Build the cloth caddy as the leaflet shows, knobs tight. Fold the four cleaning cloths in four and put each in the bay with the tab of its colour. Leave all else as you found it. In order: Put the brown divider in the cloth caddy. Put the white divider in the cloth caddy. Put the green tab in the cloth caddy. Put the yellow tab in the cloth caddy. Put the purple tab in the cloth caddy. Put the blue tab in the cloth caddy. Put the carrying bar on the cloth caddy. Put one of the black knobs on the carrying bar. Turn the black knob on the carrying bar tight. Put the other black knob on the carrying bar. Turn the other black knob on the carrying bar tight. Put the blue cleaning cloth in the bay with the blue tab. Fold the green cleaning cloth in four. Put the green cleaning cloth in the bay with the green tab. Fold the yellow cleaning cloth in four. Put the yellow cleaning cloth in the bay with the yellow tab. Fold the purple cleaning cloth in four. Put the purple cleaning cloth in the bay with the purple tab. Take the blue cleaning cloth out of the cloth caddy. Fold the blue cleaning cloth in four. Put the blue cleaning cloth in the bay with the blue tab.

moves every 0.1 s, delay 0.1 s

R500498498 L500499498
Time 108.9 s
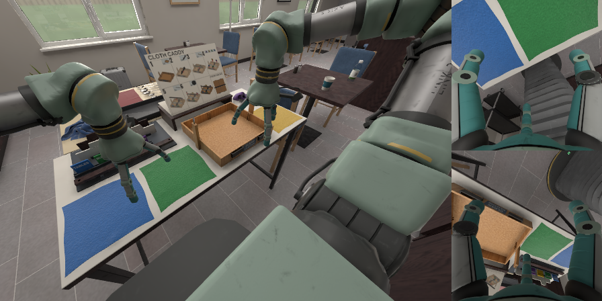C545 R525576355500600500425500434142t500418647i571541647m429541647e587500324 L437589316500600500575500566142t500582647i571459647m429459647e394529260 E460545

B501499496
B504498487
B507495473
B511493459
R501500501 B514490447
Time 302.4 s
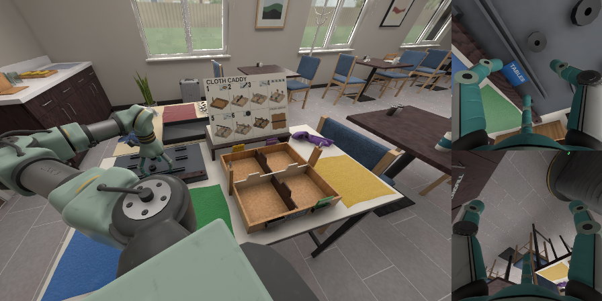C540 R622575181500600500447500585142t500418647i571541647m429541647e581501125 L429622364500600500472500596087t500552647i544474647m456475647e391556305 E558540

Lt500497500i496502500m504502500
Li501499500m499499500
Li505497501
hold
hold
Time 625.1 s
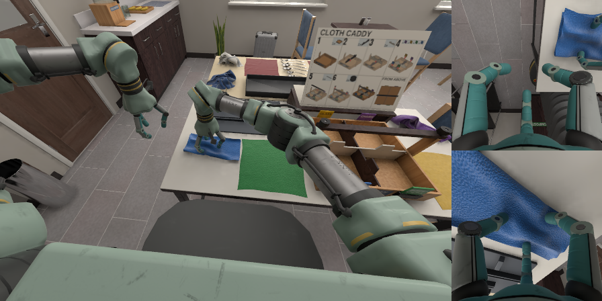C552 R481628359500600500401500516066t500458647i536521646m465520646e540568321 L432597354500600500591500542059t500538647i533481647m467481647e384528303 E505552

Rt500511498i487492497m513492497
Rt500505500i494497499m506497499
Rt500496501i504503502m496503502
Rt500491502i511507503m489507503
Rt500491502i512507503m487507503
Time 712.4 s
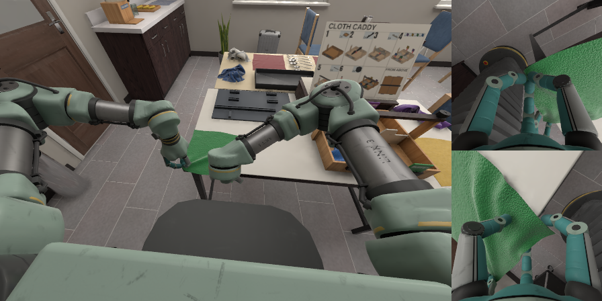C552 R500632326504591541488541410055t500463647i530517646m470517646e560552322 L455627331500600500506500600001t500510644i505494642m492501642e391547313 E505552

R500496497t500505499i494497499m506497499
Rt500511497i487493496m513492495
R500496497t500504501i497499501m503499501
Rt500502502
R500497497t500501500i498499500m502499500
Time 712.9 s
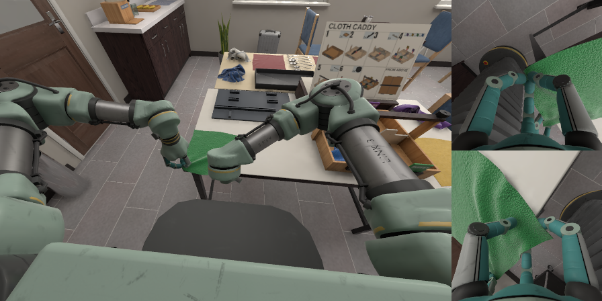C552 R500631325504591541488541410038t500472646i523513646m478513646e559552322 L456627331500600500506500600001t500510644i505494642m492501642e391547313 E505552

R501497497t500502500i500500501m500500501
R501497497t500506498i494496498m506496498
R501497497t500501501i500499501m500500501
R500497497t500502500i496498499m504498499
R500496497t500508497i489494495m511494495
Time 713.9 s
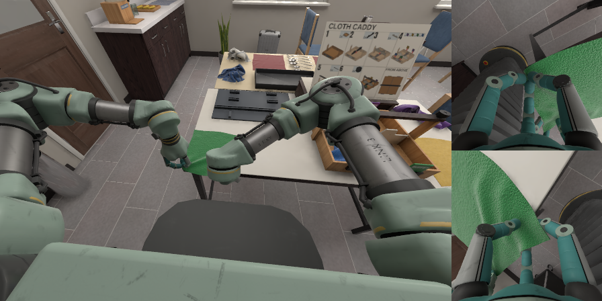C552 R500630324504591541488541410020t500481646i515509646m484509646e558550322 L455627331500600500506500600001t500510644i505494642m492501642e391547313 E505552

Rt500511495i486492492m514492492
R501495499t500503501i497498501m503498501
R501495499i501500503
R501495499t500499503i503501504m498501504
R501495499t500504500i498499501m502499501
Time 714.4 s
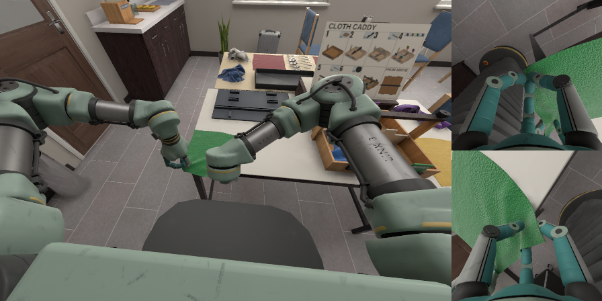C552 R500628323504591541488541410009t500486647i510506646m490506646e559549322 L455627331500600500506500600001t500510644i505494642m492501642e391547313 E505552

R501495499t500505500i496498500m504498500
Rt500505500i496498500m504498500
Rt500505500i496498500m505497500
Rt500506500i495497500
Rt500507499i494496499m506496499
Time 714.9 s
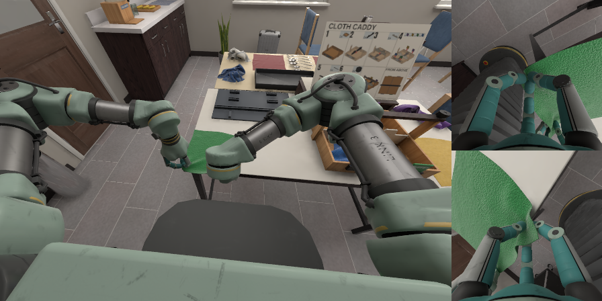C552 R500627323504591541488541410002t500491648i508505648m492505648e559549322 L455627331500600500506500600001t500510644i505494642m492501642e391547313 E505552

Rt500502498i493495498m503498498
Rt500510495i490493494m511493494
Rt500519490i480488486m521487486
Rt500526484i472483476m529483477
Rt500527483i470482474m530482475
Ri471482475
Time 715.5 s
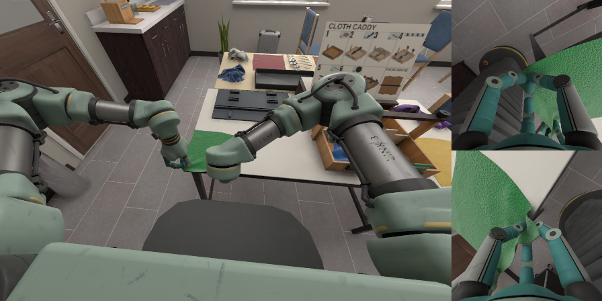C552 R500627324504591541488541410000t500492648i506505648m494505648e559549322 L455627331500600500506500600001t500510644i505494642m492501642e391547313 E505552

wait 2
R500499499499500500500
R500499499498500500500 L500498497
R499498499497500501500 L499498496
R499498499495499501500 L499498494500501500500
R498498499494499501500 L498498493
R497498499493499501500 L498498492
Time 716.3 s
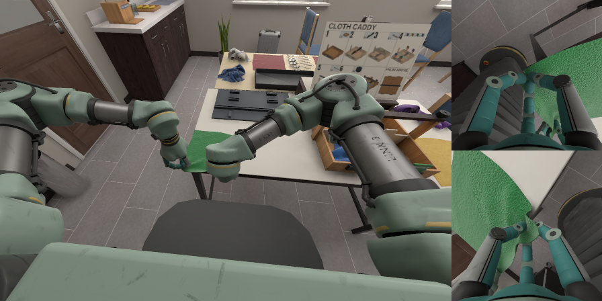C552 R499627323504593538488538408000t500492648i506505648m494505648e560549322 L455627330500600500506500600001t500510644i505494642m492501642e391547313 E505552

R497498499493499500500 L497498491500501500500
R497497499493499500500 L497498491500502500500
R497497499492499500500 L497498490
R498497499492499501500 L497498491
R498498499493499501500 L497498491500501500500
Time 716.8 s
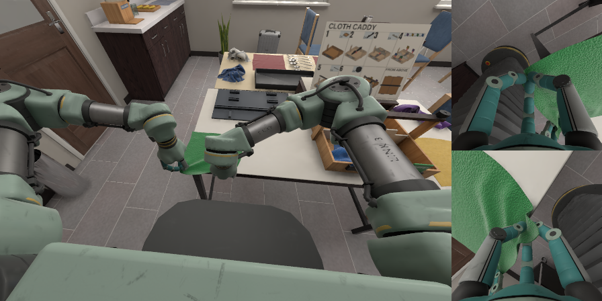C552 R498627323503596528489528405000t500492648i506505648m494505648e562550322 L454626327500600500508500600001t500510644i505494642m492501642e389547311 E505552

R499498499494499501500 L498498492500501500500
R499498499495499500500 L498498493
R499498500496499500500
hold
hold
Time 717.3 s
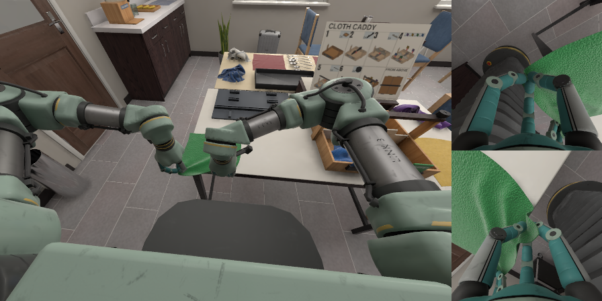C552 R497627323502598521490521403000t500492648i506505648m494505648e563551321 L453626325500600500509500600001t500510644i505494642m492501642e387547310 E505552

L501499498
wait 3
R501498499 L501497500
R501496501499500500500 L501494502500501501500
R502494503 L501491505499501501500
R502492505498500501500 L502488507
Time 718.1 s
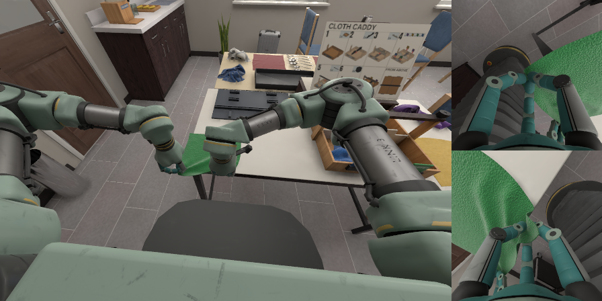C552 R497626323502598520491521403000t500492648i506505648m494505648e563551321 L453626325500600500510500600001t500510644i505494642m492501642e388546310 E505552

R503490506498500501500 L502486509498500500500
R503488507497500501500 L503484510
R503487508497501501500 L502483511498500500500
R503487509496501500500 L502483512
R504487509496501500500 L502483512498501500500
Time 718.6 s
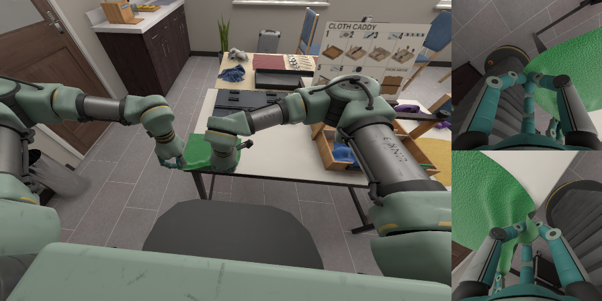C552 R498623326501599517490517402000t500492648i506505648m494505648e565548321 L453621329500600498510502599001t500510644i505494642m492501642e389543311 E505552

R504487510496500500500 L502482512
R504486510496500501500 L503483512498500500500
R504486510496500501500 L503483512498500501500
R504487510496500501500 L503483513498500501500
R504488510496500501500 L503484514498501500500
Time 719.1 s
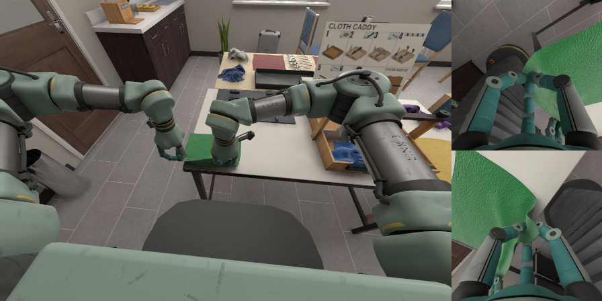C552 R499619330501599512490512401000t500492648i506505648m494505648e567546321 L454616333500600495510505599001t500510644i505494642m492501642e390540312 E505552

R504489511496500500500 L502485515498500500500
R504490512496501500500 L502487516498500500500
R504491513495501500500 L503488516497500500500
R505491513495501501500 L503489517
R505491513495500501500 L503489517497501501500
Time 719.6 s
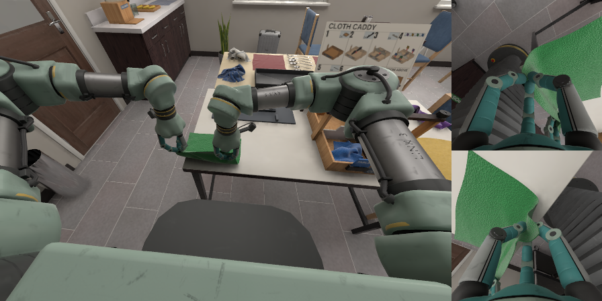C552 R500615335501600506489506401000t500492648i506505648m494505648e568544320 L454610340500600492511508599001t500510644i505494642m492501642e394537314 E505552

R505492513495500501500 L503490518497501501500
R505493513495500501500 L503491517
R505494514495500501500 L503492517497500500500
R505496514495500501500 L503495518498500500500
R505498514495501500500m529482476 L502497518497500500500
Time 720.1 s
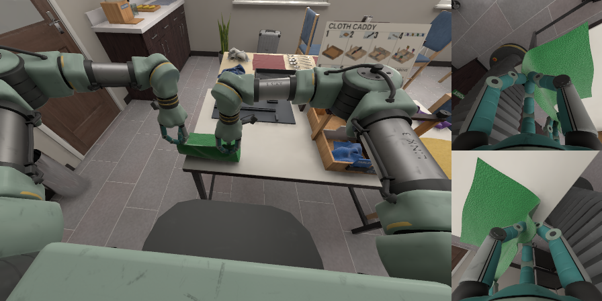C552 R501612340500600499489499401000t500492648i506505648m494505648e568543320 L455607347499599488511512599001t500510644i505494642m492501642e398535316 E505552

R505500514495501500500 L502501518
R505502514495501500500 L502503518497501501500
R505503514495500501500 L503505518497501501500
R506504514495500501500 L503506518497501501500
R506504514495500501500 L503506518497500501500
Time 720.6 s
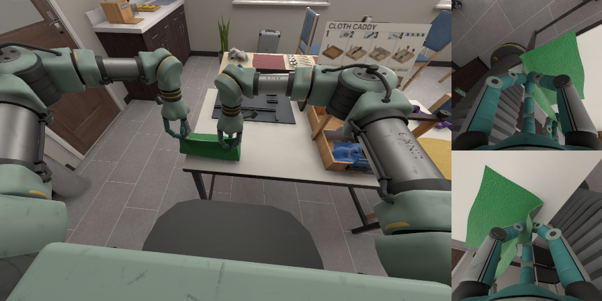C552 R503613345499600493488493401000t500492648i506505648m494505648e567544320 L456608353499599484512516598001t500510644i505494642m492502642e403535319 E505552

R506505514495501500500 L503506518497500500500
R505506513495501500500 L502507517
R505507512495501500500 L502509516498500500500
R505508511495500501500 L502511515
R505509510496500501500 L502512514498501501500t500485491
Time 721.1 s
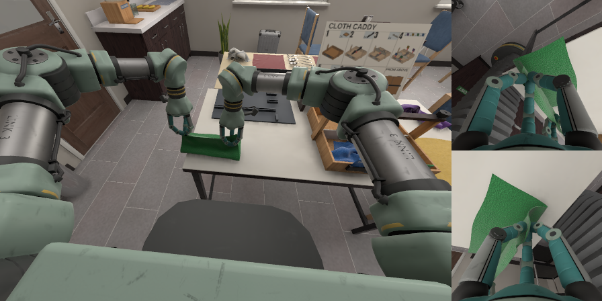C553 R504615351499599485487485402000t500492648i506505648m494505648e563546321 L457611361499598480512520597001t500509644i505494642m493503641e410538323 E505552

R505510510496500500500 L502513514498501501500
R505510510496500500500 L502513513
R505510510496500500500 L501514513498500501500
R505511510496501500500 L501514512498500500500m520504488
R505511509497501500500 L501515512
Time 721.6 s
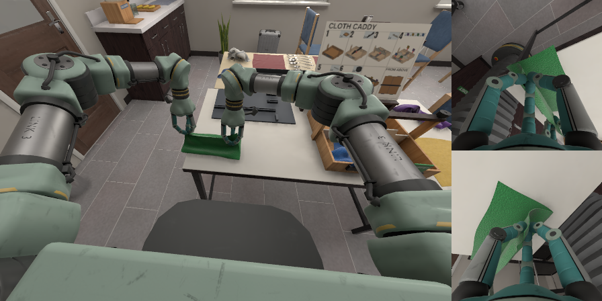C553 R505619355498598479488479403000t500492648i506505648m495505648e559549321 L457617366498597477513523596001t500509644i504494642m492503641e417542326 E505552

R504511508497501500500 L501515510499500500500
R504510507497500500500 L501515509499500501500
R504509505 L500513508499500501500i483513487
R504508504498500500500 L500512506
R504506503 L500509505
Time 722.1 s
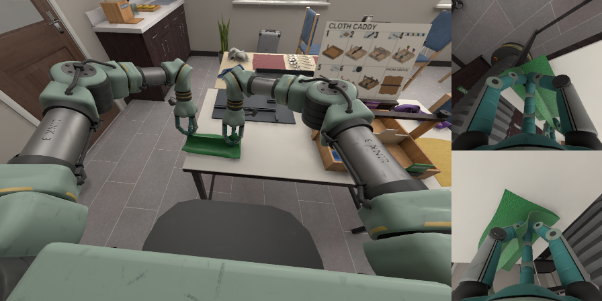C553 R506624358498597475487475404000t500492648i506505648m495505648e555553321 L458623370498597475513525596001t500509644i504494642m492503642e422547328 E505552

hold
hold
hold
hold
R503499498 L498499499
R504500498
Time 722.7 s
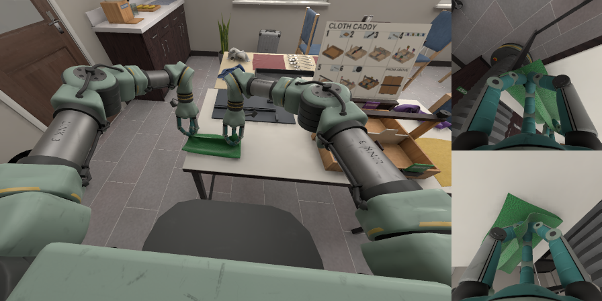C553 R506625359497597474487474404000t500492648i506505648m495505648e554554321 L458625372498597475513526596001t500509644i504494643m492503642e424548328 E505552

R505500498 L497500500
R506500499 L497500501
R506500499
hold
Lt500484491
hold
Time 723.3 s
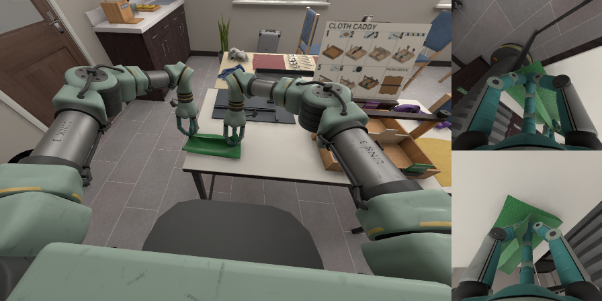C553 R507625359497597474487474404000t500492648i505505648m495505648e554554321 L458625372498597474513526596001t500509644i504494643m492504642e424548328 E505552

hold
Li483514486m521504487
Lt500484490
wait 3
R504499499501500500500t500526484m528482476 L498498500501500501500
R504499499502500499500t500520488i478486483m522486483 L498498500502500500500
R504499500503500499500t500509495i491493493m509493493 L498498500503500500500m521505487
R504499500505501499500t500496498i505501498m495501498 L498498500505500500500t500488493i488511491m516502492
R504499500506501499500t500500498i502499498m498499498 L497498500506500500500t500499499i501504499m503495500
R503498500507501499500t500492498i510503499m490503499 L498498501507500500500t500507502i510499503m494490504
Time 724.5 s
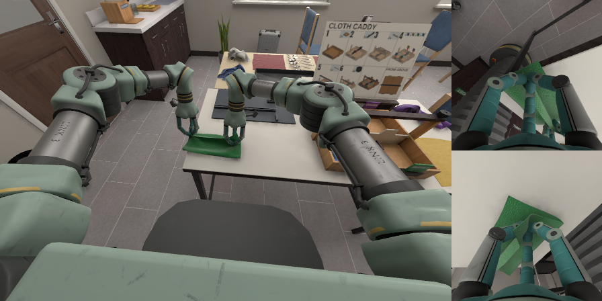C553 R507626360498597477487477403003t500489647i506505646m492505647e556553321 L458625373498597477513523596001t500509645i504494643m492503642e422548328 E505552

R502498500507500499500t500496499i507502500m494502500 L500498500507500500500t500509502i512497504m492488505
R501498501508500499500t500489499i511505500m490506500 L501498501508500500500t500511502i515495503m488488504
R501498501508500499500t500496501i505503501m496503501 L501498501509500499500t500505501i507497502m494494502
R501499502509500500500t500492501i507505501m493505501 L501499501509500499500t500507500i507496500m494495500
R501499502509500500500m496503500 L501499501509500499500t500503500i503498500m498498500
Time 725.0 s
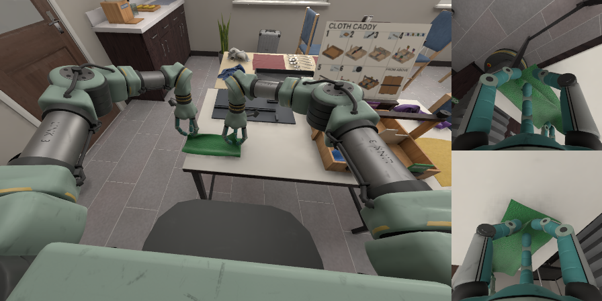C553 R508626361499599487486487402023t500480646i517509646m483510646e560552321 L457625374498599487513513598025t500520647i518490647m482490647e417547326 E505552

R501499503510500500500t500492500i507504500m493504500 L501499502509500499500t500507500i506496500m494496500
R502498503509500499500t500497500i503501500m497501500 L502498502509500499500t500503500i503498500m497498500
R501498503509500499500t500494500i506503500m494503500 L501498503509500499500t500507500i506496500m494496500
R501498503508500499500t500497500i503502500m497502500 L502499503509500499500t500503500i503498500m497498500
R501499503508500499500t500494500i506504500m494504500 L501499502508500499500t500506500i505497500m494497500
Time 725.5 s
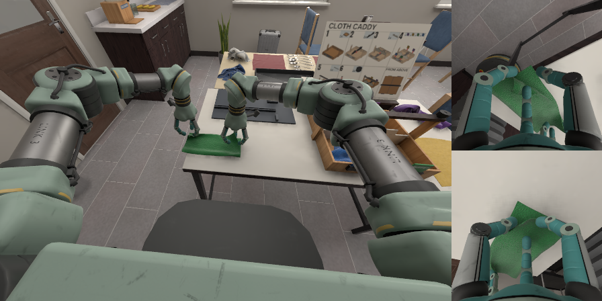C553 R508626363500600499487499401041t500471647i525514647m476514647e563551321 L458625376500600498513502599041t500529647i525486647m475486647e413547325 E505552

R501499502507500500500t500497500i503502500m497502500 L501499502507500499500t500503500m497498500
R501499502506500500500t500495500i504503500m496503500 L501499501506500499500t500505500i504498500m496498500
R502499501505500500500m497502500 L501499501505500500500i503498500
R501498501t500497500i503501500 Lt500503500m497499500
R501498501503500499500 L501498500503500500500m498499500
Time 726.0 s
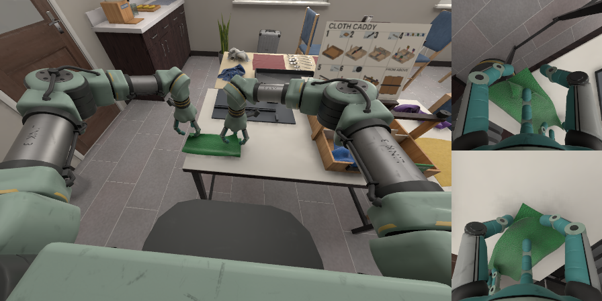C553 R508626364500600507487507401054t500465647i530518647m470518647e565551321 L458625377501600507513493599053t500535647i530483647m470483647e410547324 E505552

R501498500i501500500m499500500
L501498499i501500500
hold
hold
hold
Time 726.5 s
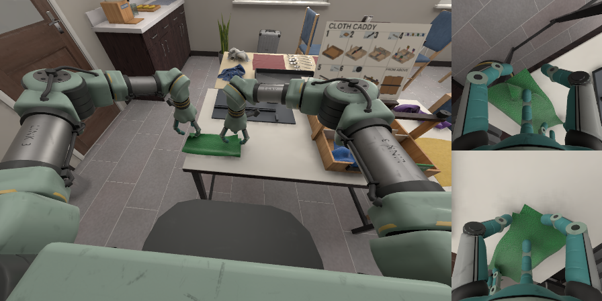C553 R509626365501600509487509401056t500464647i531518647m469518647e565551321 L458625377501600509513491599056t500536647i531482647m469482647e409547323 E505552

R501496498 L501497498
R501493498 L501496498
R502489497 L501493498
R503485497 L501491497
R505483496500502501500 L502489496
R508482495499505501500 L502488495
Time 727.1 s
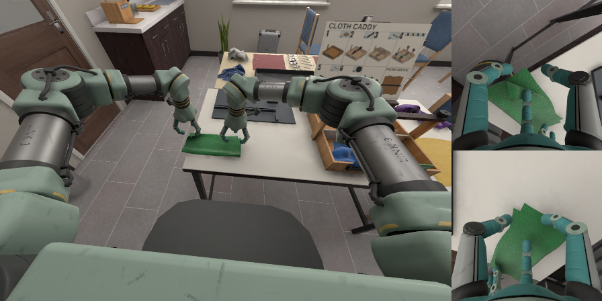C553 R509623365501600509487509401056t500464647i531518647m469518647e566548321 L458624377501600509513491599056t500536647i531482647m469482647e409546323 E505552

R512483494499509501500 L503488494500499500500
R515483493498513501500 L503490492500497500500t500499500i499500500m501500500
R517484492498515501500 L504492489501495500500
R517485492498516501500t500499500i501501500m499501500 L504495487501493499500t500498500i498501500m501501500
R518485491498516501500 L504496485502492499500t500499500i499500500
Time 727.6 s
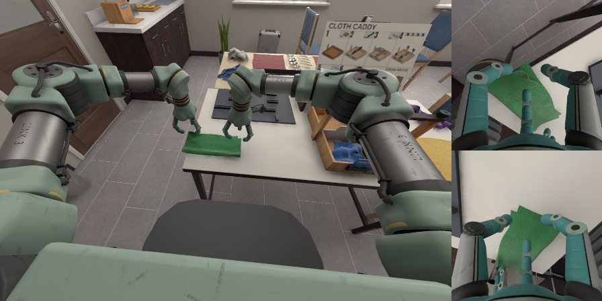C553 R513617363501600507473507404056t500464647i531518647m469518647e571545320 L459621375501600509510491599055t500535647i531482647m469482647e408544322 E505552

R518485491498516501500 L504497484502491499500t500499500i498501500m501501500
R519485491498517501500 L505498484501491499500i500500499
R519486491498517501500t500499500m499500500 L505498484501491499500i500501500e498498499
R519486492498517501500 L505498484501491499500
R519486492498516501500 L505498484502491499500m501500500
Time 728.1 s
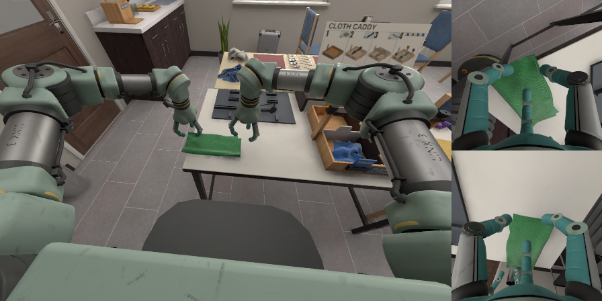C553 R520612360501600504453504412058t500463647i532518647m468518647e578542318 L460620370501599511499489599052t500534647i530483646m470483647e405543321 E505552

R519486492498516501500 L505498484502491499500i499500500
R518486491498516501500i501501500 L504498485501491499500
R517487492498516501500 L504498487501492499500
R515488492498515500500 L503498488501494499500t500499500
R513490494498512500500 L503498490501496499500
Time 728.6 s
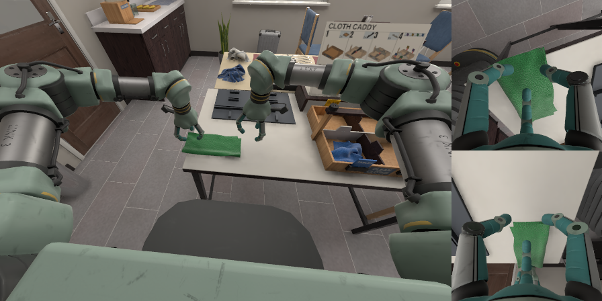C553 R526607357500600502436501423059t500462647i533519647m468518647e584540316 L462620365501599513487487598051t500534647i529483647m471483647e403543320 E505552

R510492495499509500500 L502498492501497499500
L502499495500498500500
R504496497 L501499497
hold
hold
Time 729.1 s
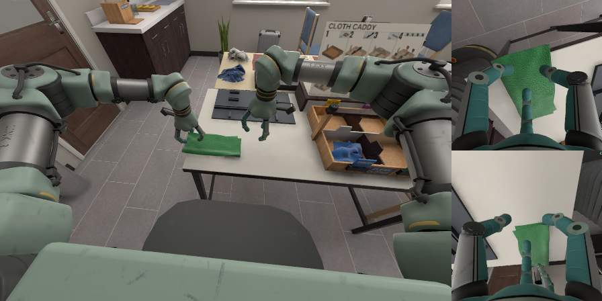C552 R529605356500600500428500430059t500462647i533519647m468518647e587539315 L462620363501599514484486598051t500533647i529483647m471483647e403544320 E505552

hold
R500499499
Lt500501500
L500498499501502499500
L499498499501505499500t500502500i501499500m499499500
L498499499502511499500
L497499499502516498500t500503500i503499500m497499500
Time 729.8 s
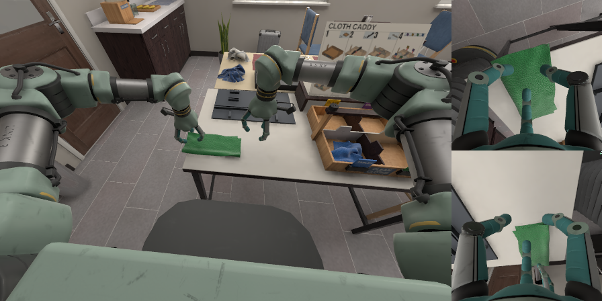C553 R529605356500600500429500430059t500462647i533519647m468518647e587539315 L462620363502599514486486598052t500534647i529483647m471483647e402544320 E505552

L497499499503520498500t500502500i502499500
L497499499503522497500t500503500i503498500m497498500
L497499499504524497500
L496499500504525497500t500503500i503498500m497498500
L496499500504525497500
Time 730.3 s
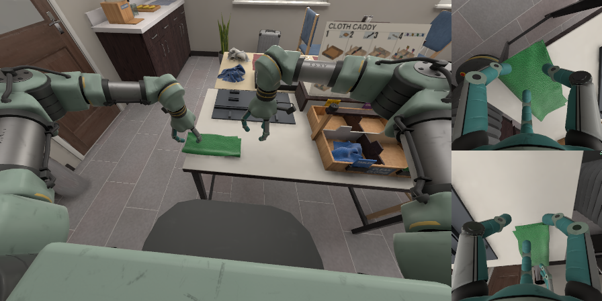C552 R529605356500600500429500430059t500462647i533519647m468518647e587539315 L461620363510598517515482597061t500538647i533481647m467481647e397544317 E505552

L496498500504525498500t500503500i503498500m497499500
L496498500504525498500i502499500m498499500
L496498500504525497500t500503500i503498500m497498500
L496499500504525497500i502499500
L496499500504525497500t500504500i503498500m497498500
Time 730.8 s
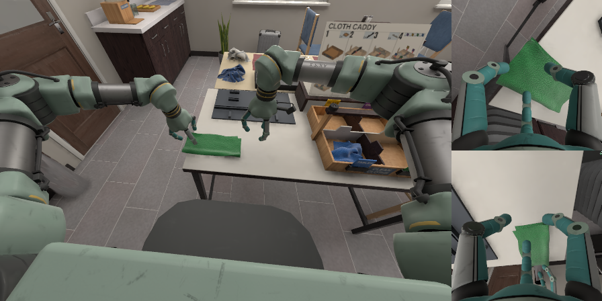C552 R529605356500600500429500430059t500462647i533519647m468518647e587539315 L459620363519597517545476586069t500542647i537479647m463479647e392545314 E505552

L496499500504525497500
L497499500504525497500t500504500i503498500m497498500
L497499500504525497500
L497499500504525497500t500503500i503498500m497498500
L497498500504526497500
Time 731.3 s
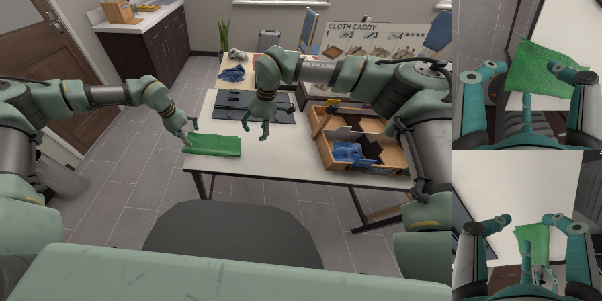C552 R529605356500600500429500430059t500462647i533519647m468518647e587539315 L458620364528595514569470566077t500547647i540477647m460477647e389547311 E505552

L496498500504526498500t500503500i503498500m497498500
L496498501504525498500
L496499500504525498500t500503500i503498500m497498500
L496499501503525497500
L497499500503525497500t500503500i503499500m497499500
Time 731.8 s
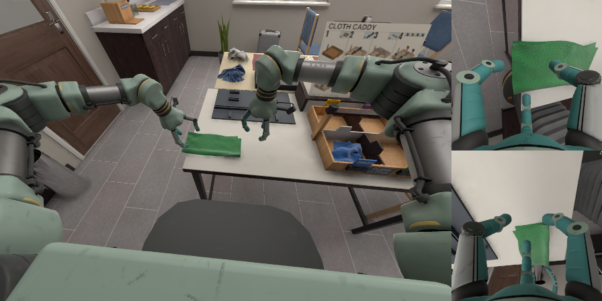C552 R529605356500600500429500430059t500462647i533519647m468518647e587539315 L457620364534594508585465539085t500551647i544474647m456474647e388548310 E505552

L497499501504525497500
L498498500504526497500t500504500i503498500m496498500
L498499500504526497500
L497499500504525497500t500503500i503498500
L497503500503522498500i502499500
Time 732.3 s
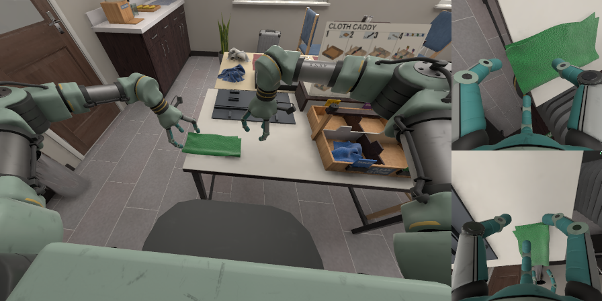C552 R529605356500600500429500430059t500462647i533519647m468518647e587539315 L456620365539592500592461507094t500555647i547472647m452472647e388550311 E505552

L498506500503518498500
L499510500502512499500
L500514499
L500517499
L501520498
